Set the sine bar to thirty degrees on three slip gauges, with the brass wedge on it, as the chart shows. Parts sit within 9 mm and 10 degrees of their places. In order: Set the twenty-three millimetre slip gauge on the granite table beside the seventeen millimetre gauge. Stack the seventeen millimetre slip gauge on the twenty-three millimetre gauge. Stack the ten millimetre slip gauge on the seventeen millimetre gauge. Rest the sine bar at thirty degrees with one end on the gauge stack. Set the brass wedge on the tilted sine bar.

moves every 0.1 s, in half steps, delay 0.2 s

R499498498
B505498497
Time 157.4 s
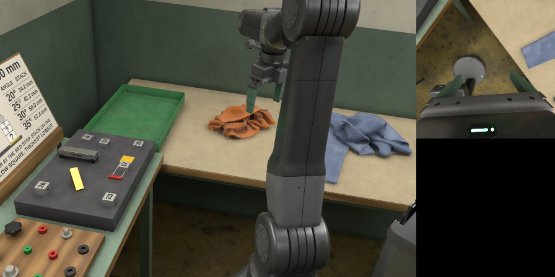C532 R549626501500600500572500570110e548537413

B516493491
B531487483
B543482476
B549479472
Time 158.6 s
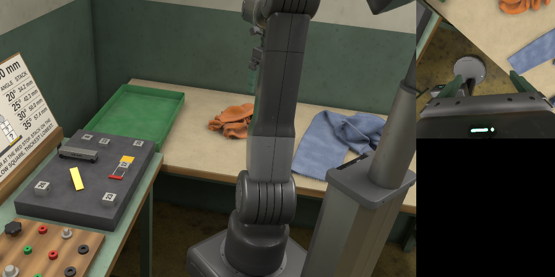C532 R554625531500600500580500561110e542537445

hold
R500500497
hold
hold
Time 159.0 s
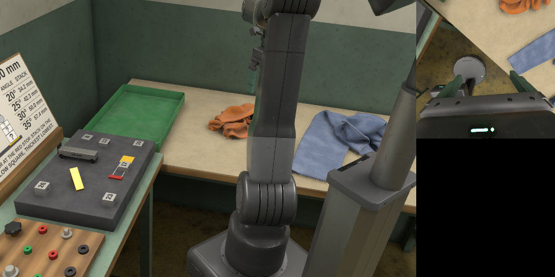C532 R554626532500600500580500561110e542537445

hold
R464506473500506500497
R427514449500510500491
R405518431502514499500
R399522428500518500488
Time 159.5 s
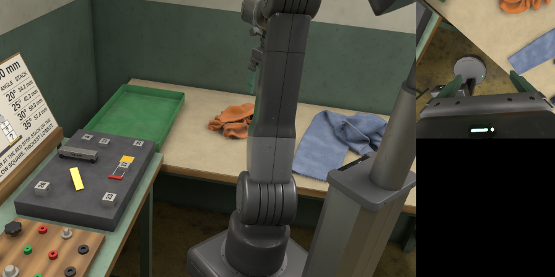C532 R549627529500600500581500558110e541536440

R398524427500520500500
R399526428500522500493
R398528427500522503500
R398530429500524503493
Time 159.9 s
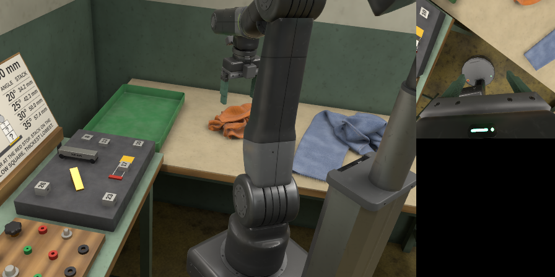C532 R525633512501600500589499545088e540534430

R399534428498526501500
R399536428500526500492
R399538431501526502500
R399542431500526503493
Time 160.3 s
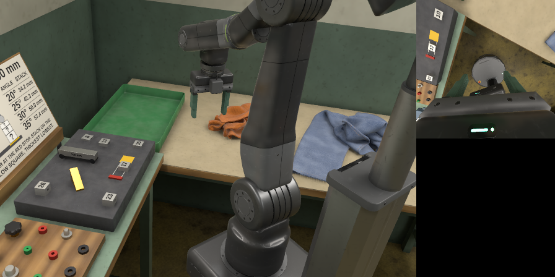C532 R506639499501600500595499530074e539534426

R400546432500526503500
R403550433498524501494
R405554434498524501500
R406558436498524501494
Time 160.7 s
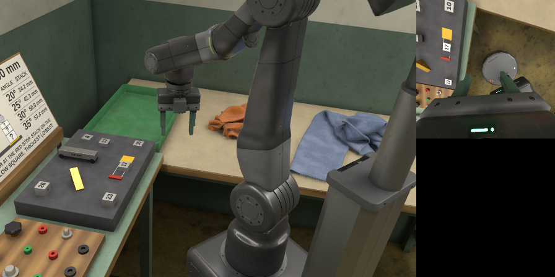C532 R482649482501600501600499510060e532535428

R406562436500522503500
R409564436500520503496
R415562441500518503500
R425560449498516501500
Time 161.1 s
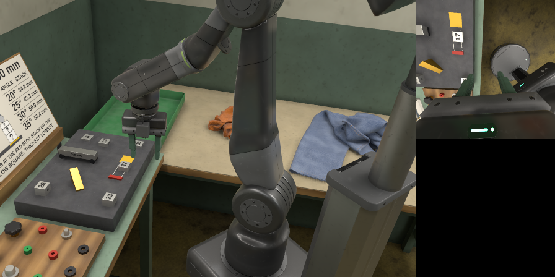C532 R465661470501600501600499495050e516538431

R441548461498512501500
R458534473500508503500
R476520484500504503500
R487512490498502501497
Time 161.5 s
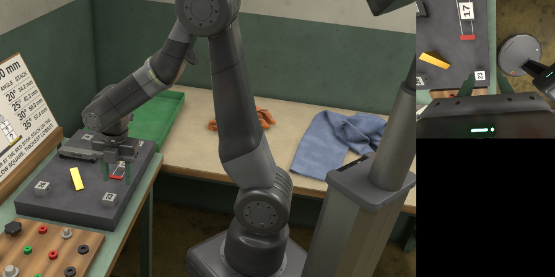C532 R450672460501600500599499485050e501543430

R493506495500502500500
hold
hold
hold
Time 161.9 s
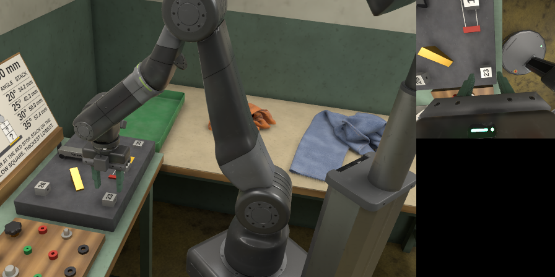C532 R447675458500600500598500483047e499544430

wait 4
R503498500
hold
hold
R503498500
hold
R503502500
R505526496
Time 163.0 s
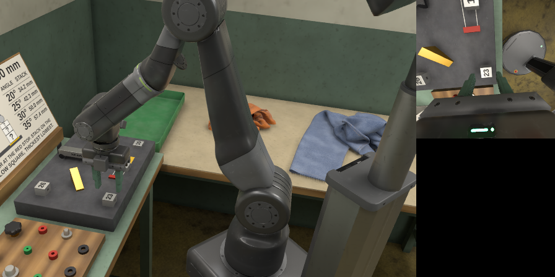C532 R447674458500600500598500483047e499544430

R505548493498498501500
R503546495
R502532499500500500460
R503516500500500500460
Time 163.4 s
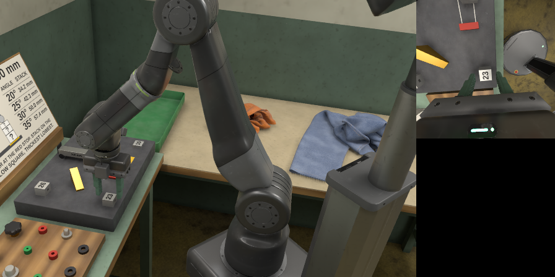C532 R448682457500600500599500483047e493547431

R503508500500500500460
hold
R502500499500500500460
R502498499500500500490
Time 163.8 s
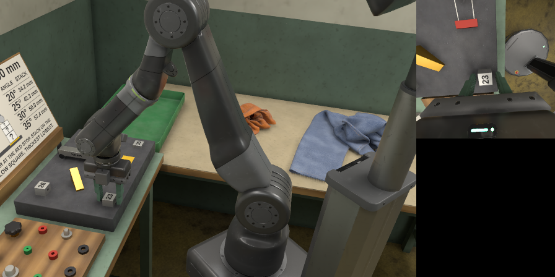C532 R448685457500600500599500483029e491548432

R503498500500500500490
R503498500500500500490
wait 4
R501476504
R501454517
R504448554
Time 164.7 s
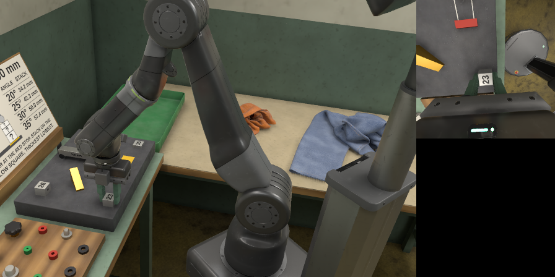C532 R448683458501600500599499483029e492548431

R507456594
R506474621
R507490628
R508500630
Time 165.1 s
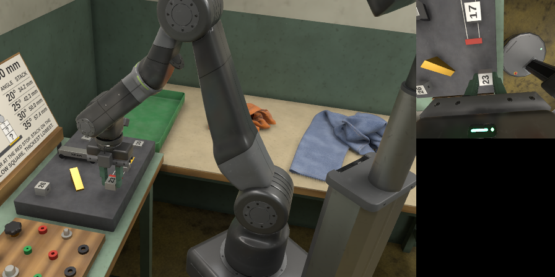C532 R448675472500600499599500483029e497546439

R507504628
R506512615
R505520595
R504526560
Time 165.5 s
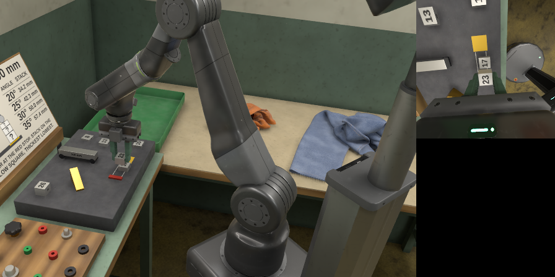C532 R450676502500600499599499483029e494552453

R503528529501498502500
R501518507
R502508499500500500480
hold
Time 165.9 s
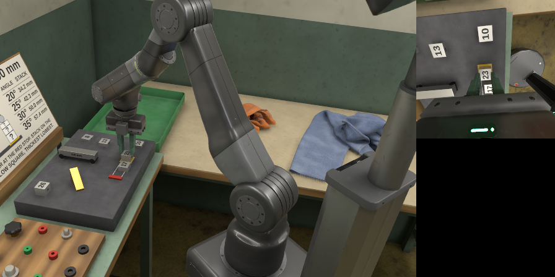C532 R450681510500600500599500484019e491556460

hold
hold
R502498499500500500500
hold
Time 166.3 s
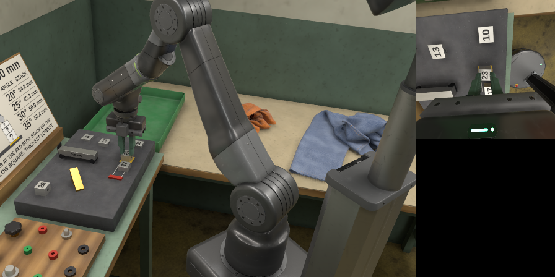C532 R450681510500600500599500484000e491556460

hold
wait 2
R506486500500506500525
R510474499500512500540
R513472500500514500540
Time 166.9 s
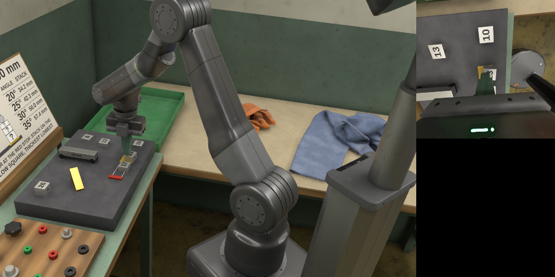C532 R451679511500600500598500481000e492556459

R513480500500512500540
R510488499500508500540
hold
R502498499
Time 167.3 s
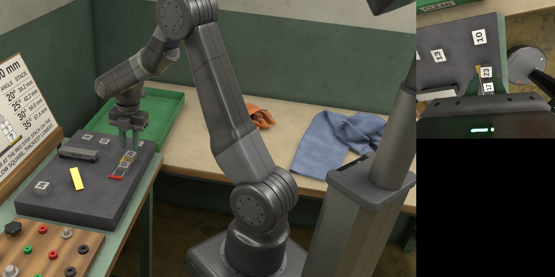C532 R452676511500600500597500474048e495554458

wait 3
R503524500
R503546500
R502544499
R503528497501500502460
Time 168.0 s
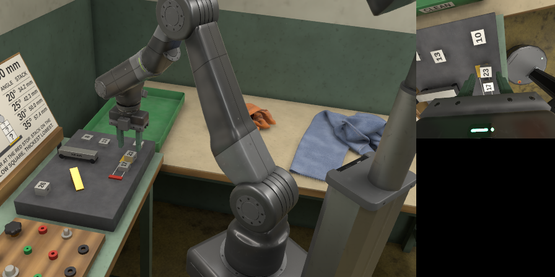C532 R453679511500600500597500474047e492556460

R503514497501500502460
R502506499500500500460
R500502500
hold
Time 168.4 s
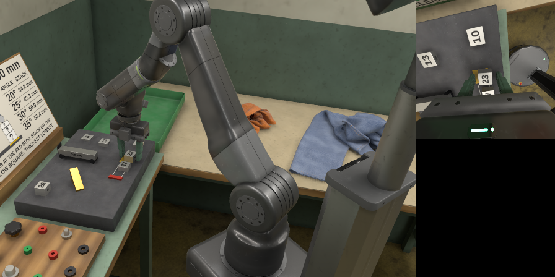C532 R453685511500600500597500474047e490558461

R503498500501500502469
hold
hold
hold
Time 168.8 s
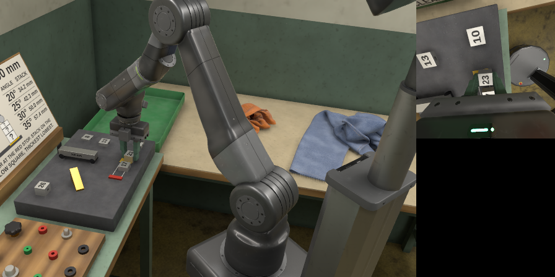C532 R453685511499600500597501474029e490557461

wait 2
R499492498500496500500
R493486498500490500500
R489488496500486500500
R487494498500488500500
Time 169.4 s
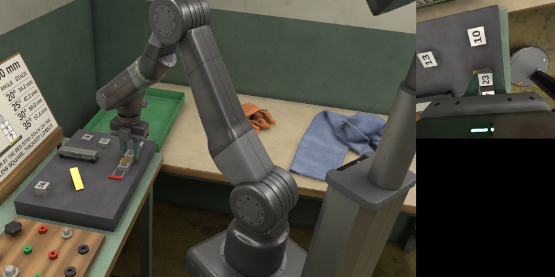C532 R452684511500600500597500477029e491557461

R493498498500492500500
hold
hold
R502496499
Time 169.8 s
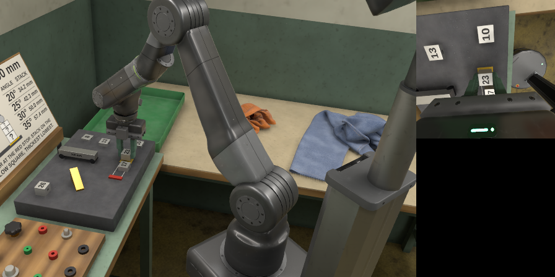C532 R450683510500600500599500483029e490558460

hold
R500496497
hold
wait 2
R502504499
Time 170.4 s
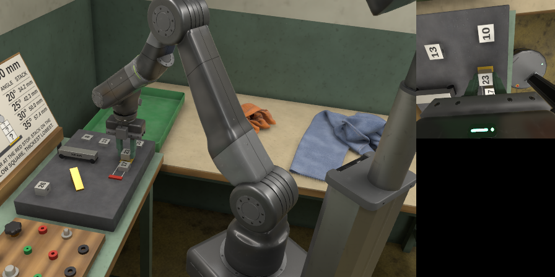C532 R450683510500600500599500483029e490557460

R503512497500500500512
R503510497
R502502499
hold
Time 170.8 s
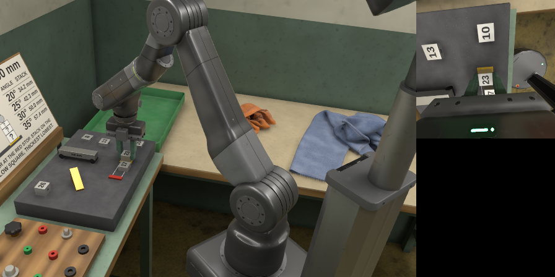C532 R450685510500600500599500483029e489558461

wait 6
R502500499
hold
hold
hold
R503472495
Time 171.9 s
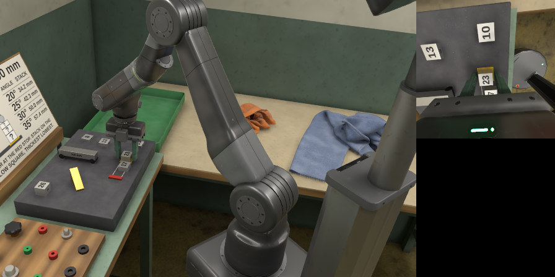C532 R450685510500600500599500483041e489558461

R504446486500500500505
R503446461500502500500
R502468438500502500506
R502492443500502500500
R503506463
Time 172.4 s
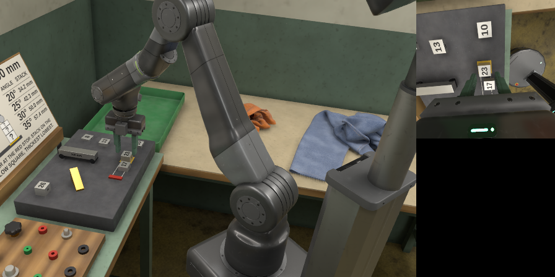C532 R450677504500600500598500482048e494552453

R501508483
hold
hold
hold
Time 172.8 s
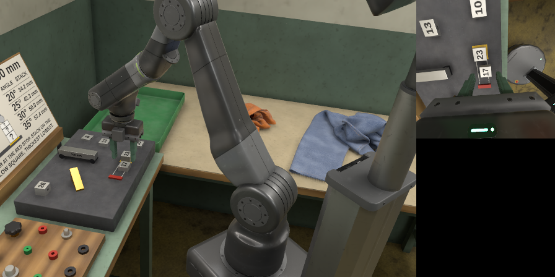C532 R450677497500600500598500482047e494551451

R503520500
R503538500
R503536500
R503522500500500500460
R502512499500500500460
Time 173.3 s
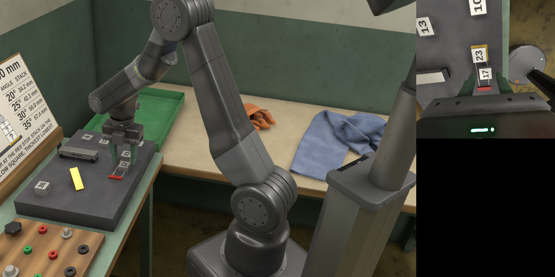C532 R450682498500600500598500482047e491554453

R502508499500500500460
R502502499501500502464
hold
hold
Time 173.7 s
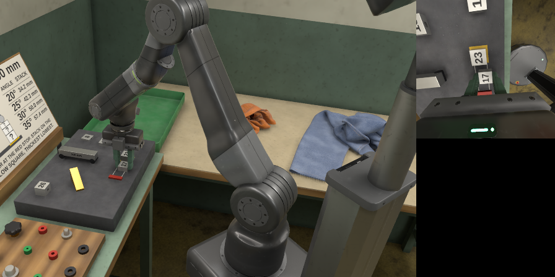C532 R450685498500600500598500482029e490555454

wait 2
R503484500
R501464504
R501440520500500500500
R502432540
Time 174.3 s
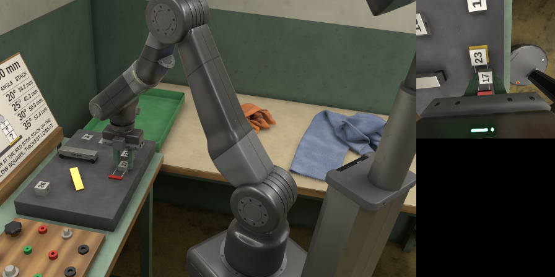C532 R450683498500600500598500482029e492553453

R501452554500498500500
R501484554
R500510534
R500522513
